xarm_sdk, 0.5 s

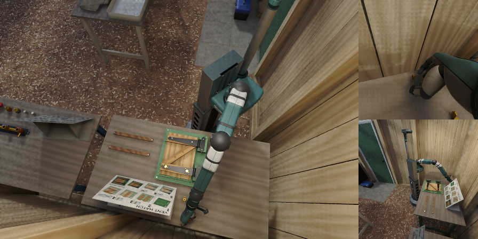R 444 -644 863, 44 -1 -90, -4 -100 0, 9, tips 18 30 106, 17 65 108, 6 43 74. Base. Camera 313 -610 2198, -31 23 -92, 61 80 -1
arm.set_servo_cartesian([444.3, -643.7, 863.1, -179.8, -26.1, -2.2])
arm.set_gripper_position(83)
arm.move_thumb(17.9, 29.6, 106.1)
arm.move_index(17.5, 64.6, 107.9)
arm.move_middle(6.3, 43.4, 74.3)
base.move(0.0, 0.0, 0.0)

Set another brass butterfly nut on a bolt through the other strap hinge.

arm.set_servo_cartesian([443.6, -644.7, 858.5, -180.0, -26.2, -2.1])
arm.set_gripper_position(85)
arm.move_index(17.4, 64.5, 107.9)
arm.move_middle(6.3, 43.6, 73.9)
